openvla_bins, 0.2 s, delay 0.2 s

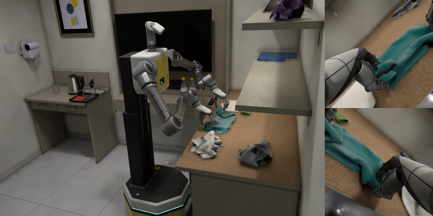R 309 109 1989, 6 93 36, 92 8 -37, 42, tips 14 21 134, 25 80 136, 6 80 136, -11 80 132. L 443 -4 2184, 7 93 36, -79 -17 59, 45, tips 14 -20 134, 25 -81 135, 7 -82 135, -11 -82 132. Base. Camera 887, -7 -93 -36

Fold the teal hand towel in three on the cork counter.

129 125 125 128 125 127 103 128 128 128 128 128 128 128 128 128 128 128 128 128 124 127 128 128 128 111 128 128 128 128 128 128 128 128 128 128 128 128 128 128 128
